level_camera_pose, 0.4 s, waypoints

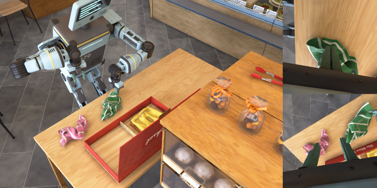R -418 1140 1333, 0 100 0, 89 0 46, 50. L -206 1379 1451, -1 100 0, 68 1 -73, 2. Base. Camera 1433, -1 69 72, 100 2 0
R396785583500600500589500546050 L449845613499600500568501427002 B500500500

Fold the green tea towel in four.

L450836612499600500568501427001
